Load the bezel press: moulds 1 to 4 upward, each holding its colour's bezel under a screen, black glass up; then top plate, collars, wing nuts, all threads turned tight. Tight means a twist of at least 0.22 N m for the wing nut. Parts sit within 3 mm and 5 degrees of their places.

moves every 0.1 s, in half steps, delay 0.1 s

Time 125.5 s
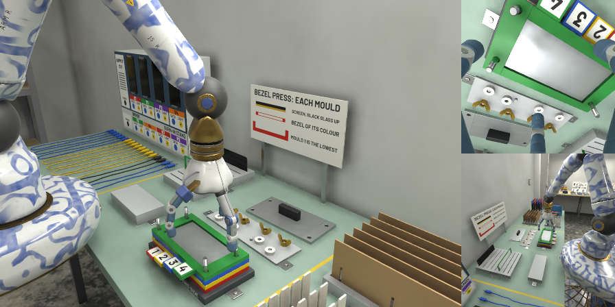C520 R488593396498600499436499577124t500431647i561535646m439535647e437468391

R491490547500520500500t500511500i489494500m511494500
R487486568500530500500t500508500i489494500m511494500
R484484582500536500500t500505500i489494500m511494500
R483488588500538500500t500504500i489494500m511494500
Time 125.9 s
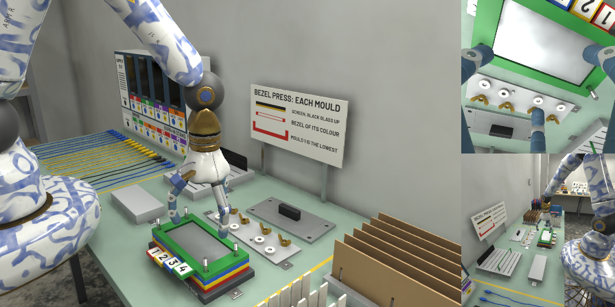C520 R487591405498600500448499585100t500442647i550529646m450529646e435467396

R485494587500538500500t500505500i489494500m511494500
R485498587500538500500t500507500i490494500m510494500
R484498586500538500500t500508500i490494500m510494500
R484498586500536500500t500509500i490494500m510494500
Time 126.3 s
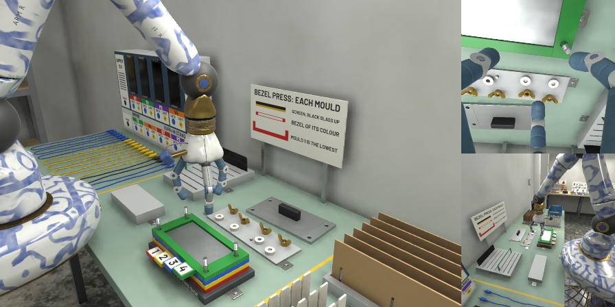C520 R483589424499600500474500597076t500448647i537522646m463521647e433466406

R484500586501538498500t500512500i490494500m510494500
R485500587501538498500t500512500i490494500m510494500
R484500586500538500500t500512500i490494500m510494500
R484500586500538500500t500513500i490494500m511494500
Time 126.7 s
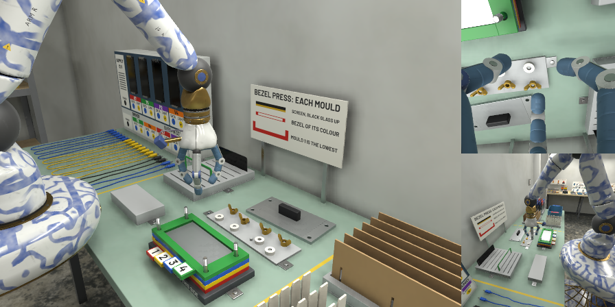C520 R480589443499600500502500600049t500461647i526515647m475515647e431467415

R484500586500538500500t500513500i494496500m505497500
R485498587502538501500t500513500i495497500m505497500
R485500587503538499500t500502499i497498499m504498499
R484500586501538498500t500506497i489494496m511494496
